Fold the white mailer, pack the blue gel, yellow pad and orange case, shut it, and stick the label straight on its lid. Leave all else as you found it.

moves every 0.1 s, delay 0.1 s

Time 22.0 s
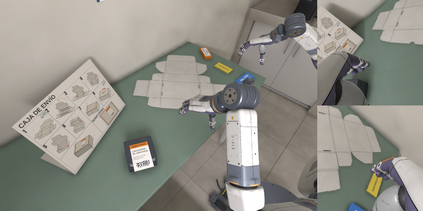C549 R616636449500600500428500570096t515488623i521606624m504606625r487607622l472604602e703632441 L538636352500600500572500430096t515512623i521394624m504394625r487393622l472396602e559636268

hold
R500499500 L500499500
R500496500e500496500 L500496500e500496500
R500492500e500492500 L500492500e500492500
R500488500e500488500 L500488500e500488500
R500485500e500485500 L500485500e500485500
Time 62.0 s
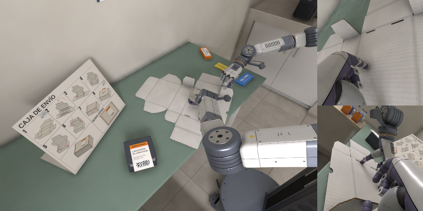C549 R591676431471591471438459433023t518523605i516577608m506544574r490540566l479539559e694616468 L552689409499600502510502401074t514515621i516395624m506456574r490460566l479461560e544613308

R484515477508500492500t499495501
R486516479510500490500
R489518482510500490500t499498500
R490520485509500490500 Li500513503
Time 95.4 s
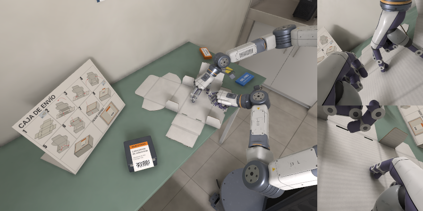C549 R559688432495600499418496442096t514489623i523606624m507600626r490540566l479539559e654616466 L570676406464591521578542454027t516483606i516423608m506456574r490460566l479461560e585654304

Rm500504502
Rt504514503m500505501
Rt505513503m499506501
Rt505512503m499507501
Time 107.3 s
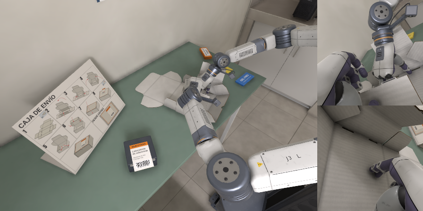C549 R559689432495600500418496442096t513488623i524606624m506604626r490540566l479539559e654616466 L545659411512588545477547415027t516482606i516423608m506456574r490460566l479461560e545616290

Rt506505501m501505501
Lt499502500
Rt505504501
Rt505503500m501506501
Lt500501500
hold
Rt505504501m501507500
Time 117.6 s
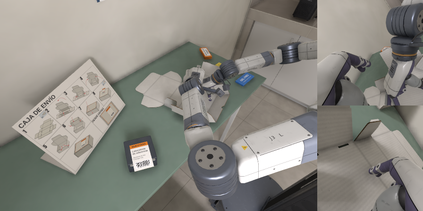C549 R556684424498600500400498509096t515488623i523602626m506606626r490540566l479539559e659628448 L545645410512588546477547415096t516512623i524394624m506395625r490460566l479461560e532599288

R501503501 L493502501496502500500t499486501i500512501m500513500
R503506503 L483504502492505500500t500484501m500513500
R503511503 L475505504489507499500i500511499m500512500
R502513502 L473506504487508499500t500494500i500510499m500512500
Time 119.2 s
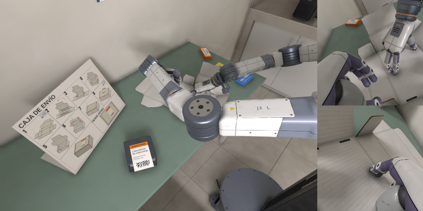C549 R555689424496600501401496510096t514485622i524605625m506603624r490540566l479539559e660630446 L518654411521598495453506412025t515474624i524433625m506434625r490459566l478461559e529599323

L489519504496502500500t500501500i500499500m500498500
Rt503508503i500503499m502509500 L491521503497502499500t500501500i500499500m500499500e505502517
Rm502509500 L493523503497501499500m500498501
Rt503509503m502510500 L494523503
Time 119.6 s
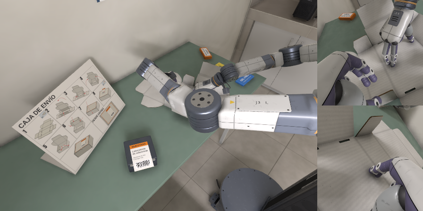C549 R556689424495600501401495510096t515486622i524603625m506604626r490540566l479539559e660631446 L515660411521597489450501414024t515473624i524433625m507433625r490460566l479461559e531600330

L495523502499500500500
Rm502510499 L495523502
Rt503510503 L496522502
L497522503
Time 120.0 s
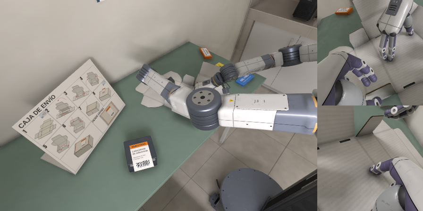C549 R556689424496600501401496510096t514486622i524604625m507610625r490540566l479539559e660630446 L514668411521597488449500414026t515474624i524433625m506432625r490460566l479461559e533603334

Rm501501500 L497522502
Rt504512504m501499501 L497522503
Ri500502499m501497501 L497517502
Rt504513504m500496502 L497509502
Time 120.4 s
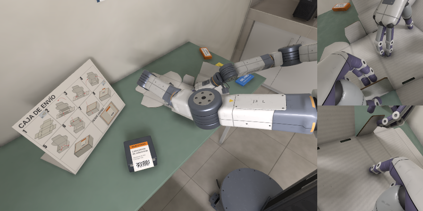C549 R556689424497600501400497509096t514485622i523605625m507613624r490540566l479539559e659630446 L514677411521597488449500414026t515474624i524433625m506432625r490460566l479461559e536607338

Rm500494502
Rt505514504i501503499m500493502 L497503502
Ri501504498m500492502
Rt505515504m500491502
Rm500489503
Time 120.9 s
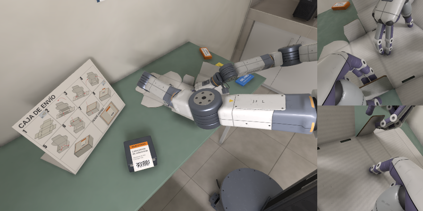C549 R555689424497600501400497509096t514485622i523604625m507613624r490540566l479539559e659630446 L514678411521597488449500414026t515474624i524433625m506432625r490460566l479461559e537607339

Rt505516504i501505498m500488503
Rt505517504m500487503 L496503503
Rt505518505m500486503 L495504504
Rm499484504
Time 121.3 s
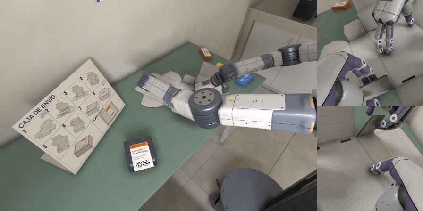C549 R555689424497600501400497509096t515485622i524605624m507613624r490540566l479539559e659630446 L514678411521597488449500414026t515474624i524433625m506432625r490460566l479461559e537607339

Rt506519505m499483504
Rt506520505i500504498m499482504
Rm499481503
Rt506521505i500501499m500480503
Ri500501500m500479504 Lt500496500i500504500m500505500
Rt506522506m500478504
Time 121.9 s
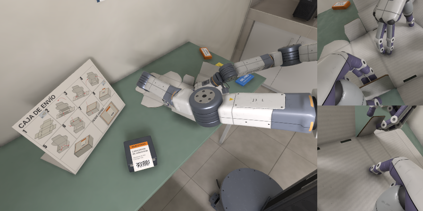C549 R555689424497600501400496508096t515485622i524605625m506612624r490540566l479539559e659630446 L514678411521597488449500414026t515474624i524433625m506433625r490460566l479461559e537607340

Rt506523505m500477503 Li500504500m500505500
Rt506524506m500476503 Lt500497500i500504500m500505500
Rm499476503 Li500504500m500505500
Rt506524506m499477503 Lt500497500i500504500m500505500
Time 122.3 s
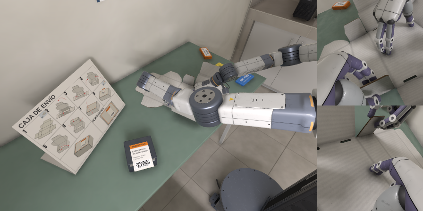C549 R555689424496600501400496508096t515485622i524606624m507609625r490540566l479539559e659630446 L514678411521597488449500414014t515469624i524439625m506440625r490460566l479461559e537607340

Rt506524505 Lt500497500i500504500m500505500
Rt506525505m500478502 Lt500497500i500504500m500505500
Rt506524506 Lt499497500i500505500m500506500
Lt499497500i500505500
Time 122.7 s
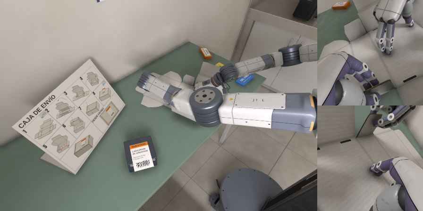C549 R555689424495600501400495508096t515486622i524606624m506606625r490540566l479539559e660630446 L514678411521597488449500414005t516465624i524444625m507446626r490460566l479461559e537607340

Rt506524505 Lt500496500i500505500
Rm499482503 Lt501491497i499504498m499505497
Lt503478491i497509495m498512493r500500498l500500498
Rm499484503 Lt505467482i496514492m498518488r500500497
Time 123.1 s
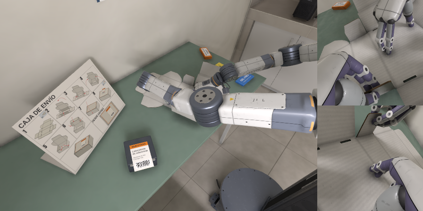C549 R555689424496600501400495508096t515486622i524606624m507603625r490540566l479539559e660630446 L514678411521597488449500414000t515463624i523449625m506448626r490460566l479461559e537607340

Rm499485503 L497503503t505468483r500500497l501500497
L497503506t505468483i498514493m501519488r500500497
Rm499486502 L497503508i498515493r500500497l501500498
L497503507i497514493r500500497l500500498
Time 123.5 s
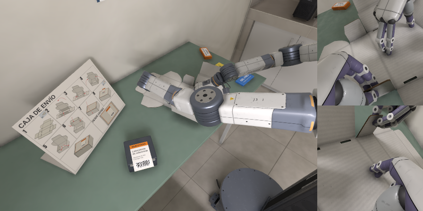C549 R555689424495600501400495508096t515487623i524606624m506603626r490540566l479539559e660630446 L514678412521597488449500414000t516461623i525450624m506449625r490460562l479461556e538608341

Rt506524505m499487502 L498501503500500501500i493512494m499518489r500500497l500500498
Rm500488502 L502498499502500503500
L506495495503500505500i494514493r500499498l500499498
Rm499489502 L510493493504499506500
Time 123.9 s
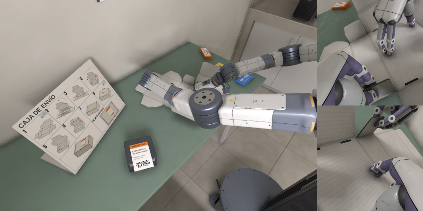C549 R555689424495600501400495508096t515487623i524606624m506603626r490540566l479539559e660630446 L515678413519598489449500414000t515461623i521448624m506449625r491461559l479461554e537608339

Rm499490503 L512494493505499507500e485492458
Rm499491503 L514495492505500507500i501515492r499499499l500499499
Rm499492503 L514497492504500506500
Rt506525505 L515499491503500506500
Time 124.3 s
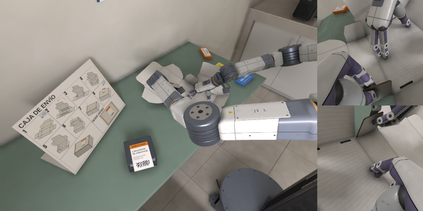C549 R555689424495600501400495508096t515486623i524606624m506603626r490540566l479539559e660630446 L520675410507600496449500414000t514461623i518449624m505449625r490459557l479459552e531605323

Rm499493502 L515501491504500506500t505469484i502515493r500499499l500499499
L516503490504500506500
Rm499494502 L516505490503500506500
Rm499495502 L515508490503500505500t504468483i497512494r500498499
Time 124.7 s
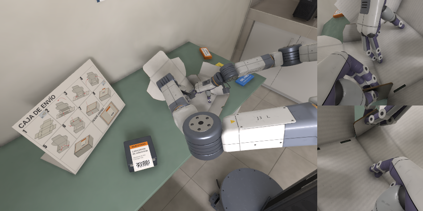C549 R556689424495600501400495508096t515487623i524606624m506603626r490540566l479539559e660630446 L526674406497600502450500414000t514462623i524450624m506450625r490458556l478458551e530604312

L515510491503500505500i496511495
Rm499496502 L515512491503500505500
L515515491503500506500
Rm499496502 L513517491503500506500
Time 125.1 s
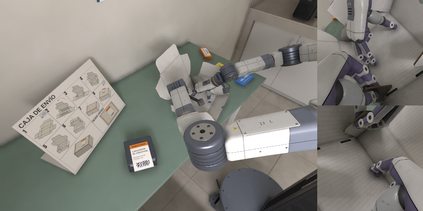C549 R556689424496600501400496508096t515487623i524606624m506604625r490540566l479539559e660630446 L531676404488599508450500414000t513461623i523449624m506450624r490457556l478458551e530603305

Rt506523505m499497502 L511517493502500505500
Lt507468483i497513494m499517490
Rt506521504
Rm499497502
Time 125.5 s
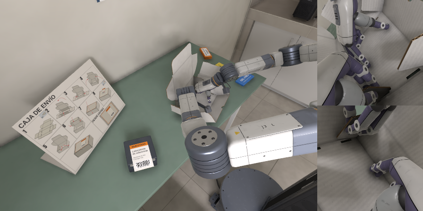C549 R556689424496600501400496508096t515488623i524606624m506605625r490540566l479539559e660630446 L534679402480597512450500413000t512461623i522449624m506450624r490457556l478458551e530603301

hold
Rm499498502
Rt506520504 L500509502499494498500e499498504
L502511506499486498500e500500505
Rt506518504m499498502 L503514510498478498500e502507507
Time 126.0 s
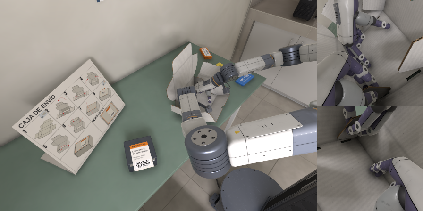C549 R556689424496600501400496508096t515488623i524606624m506605625r490540566l479539559e660630446 L535679402480597511454501411000t512461623i521450624m506450624r490457556l478458551e530603301

Rm499499502 L502516513498472499500
Rt506516504 L500518515499469499500
R501523502 L498518515499468499500
R500504502t506514503 L495520511499477498500
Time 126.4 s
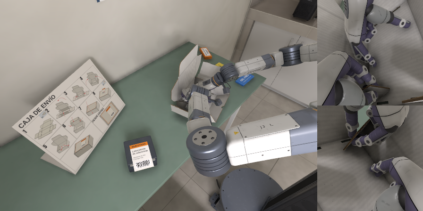C549 R556688424496600501400496508096t515489623i524606624m506606626r490540566l479539559e660630446 L537681407478598504487501401000t513461623i521449625m506450624r490457556l478458551e532608304

R500479502 L493522505499488499500t507467483i498514493m499516492
R497453502499501500500t506511502e501482516 L493525499498498499500t506468483i498515492m499516491
R495434501500500501500t499496499m500500499e498474519 L494529494497502499500
R499434501500500501500t496488497m501502498e498474518 L495532491497505498500
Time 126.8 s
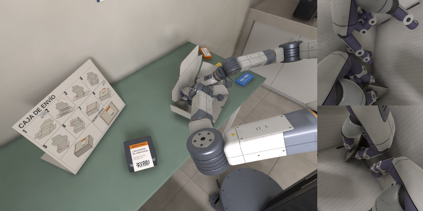C549 R557680424497600501400497509088t520502626i524606624m505605627r490540566l479539559e660627449 L537682410478597502502503400000t513461623i520449624m505451623r490457556l478458550e534614306

R501440505499501501500t495487497e500475517 L495534491497506498500
R510453515498504502500 L495531492497506498500
R521466524496507503500 L495530492496505499500
R536484536494510503500 L495530492496503499500
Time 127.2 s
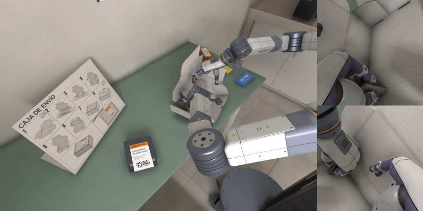C549 R560654426494600500401494512096t515488623i524606624m506606625r490540566l479539559e661618456 L537684409478597505493503400000t514462623i522450624m505452622r490456555l478458550e534613306

R546497544493513504500
R552505549492515505500
R553507549492516506500
R554506550491516505500e575490503
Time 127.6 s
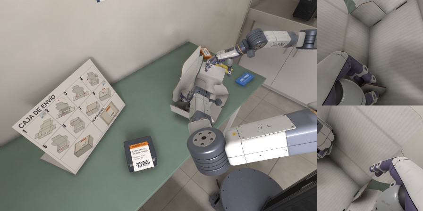C549 R579651442486599492405489530096t515488623i524606624m506606625r490540566l479539559e683618462 L537685409477597505491503400000t514463623i522450624m505452622r490456555l478458550e533612306

R553507549491516505500e572484499
R550507548492515505500e566480496
R547510544493514505500 L495529493497500498500
R537517536494511504500
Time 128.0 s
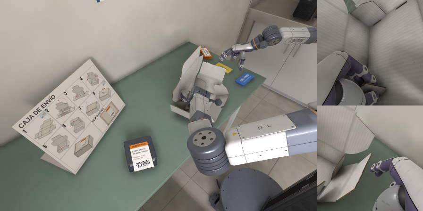C549 R600653460476596486415486551096t515488623i524606624m506606625r490540566l479539559e712613462 L537685409477597505491503400000t514463623i522450624m505452622r490456555l478458550e533612306

R527527526495509502500
R512540514497505501500
R502549506499503500500
R495556500
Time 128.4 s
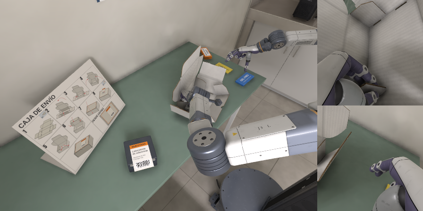C549 R610661469471594483421486560096t515488623i524606624m506606625r490540566l479539559e725610459 L537685409478597505490503401000t514463623i522450624m505452622r490456555l478458550e533612306

R493556497
R491544495
R489529490500501500500
R484513477500507502500
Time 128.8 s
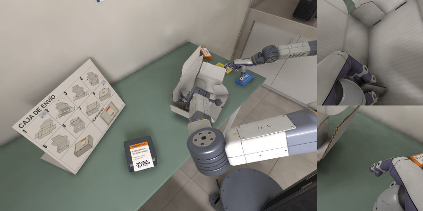C549 R609681467471594483422486560096t515488623i524606624m506606625r490540566l479539559e723619455 L537685409478597505490503401000t514463623i522450624m505452622r490456555l478458550e533612306

R481505460501516506500
R476499450502523508500e491558449
R473498447503527509500e481564437
R470498453503526507500e470557437
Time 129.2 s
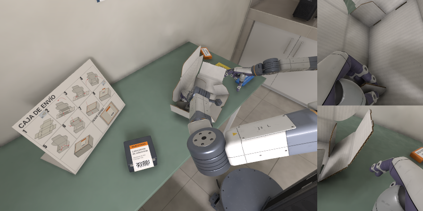C549 R603682451460591492437479575096t515488623i524606624m506607625r490540566l479539559e721635443 L537685409478597505490503401000t514463623i522450624m505452622r490456555l478458550e533612306

R469501459503522505500e464547441
R470498475503514502500
R472494491501506499500i500499500
R474489504500501497500
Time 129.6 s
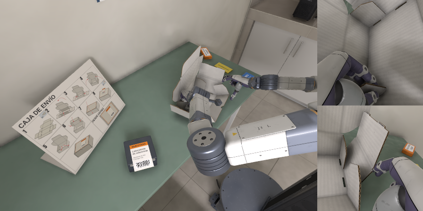C549 R593681437454589507460473588096t515488623i523607624m506607625r490540566l479539559e709653421 L537685409478597505490503401000t514463623i522450624m505452622r490456555l478458550e533612306

R475487509500499496500
R475485509503499497500
R474485508506500498500t502502501i501500500
R473485506509500499500t503503501
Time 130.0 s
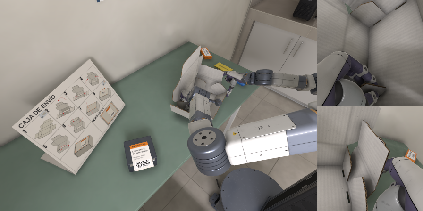C549 R586675439457590508459472587096t512486622i523605624m506607625r490540566l479539559e699654422 L537685409478597505490503401000t514463623i522450624m505452622r490456555l478458550e533612306

R471485503512501500500t504503501
R473487498514501500500t505504502
R475490491515501499500e476502494
R476494485514499496500t506505502
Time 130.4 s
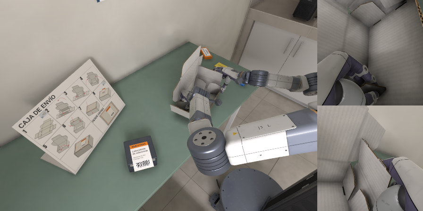C549 R578668440457587523460459582096t512486622i524606624m506607625r490540566l479539559e689655421 L537685409478597505490503401000t514463623i522450624m505452622r490456555l478458550e533612306

R476498482512497491500i501498500
R474502482507495486500t507505502i501497501
R473506483502494482500i501495502
R473509485496493482500i500493503
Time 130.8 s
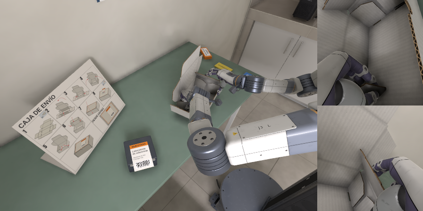C549 R571667433467588534452453574096t515487623i523605624m506607625r490540566l479539559e679655419 L537685409478597505490503401000t514463623i522450624m505452622r490456555l478458550e533612306

R476512487491493485500i501494502
R482512491490495490500t505504501i501495501
R488509496t506504501
Ri502501500
